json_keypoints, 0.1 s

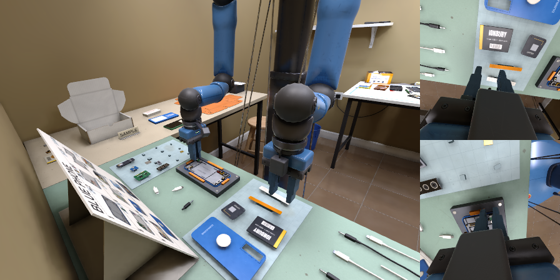R 410 -91 841, 0 0 -100, -100 1 0, 13. L 451 282 903, 0 0 -100, 0 -100 0, 34. Base. Camera 834 442 1252, -61 -64 -46, -70 71 -6
{"right": {"points": [409.8, -91.0, 960.7, 426.0, -91.7, 840.7, 393.0, -91.3, 840.8]}, "left": {"points": [450.3, 281.7, 1022.6, 450.8, 254.8, 902.5, 450.7, 308.8, 902.6]}, "base": [0.0, 0.0, 0.000]}

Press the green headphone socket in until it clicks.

{"right": {"points": [409.8, -90.7, 960.8, 419.6, -91.5, 840.7, 399.6, -91.3, 840.8]}}
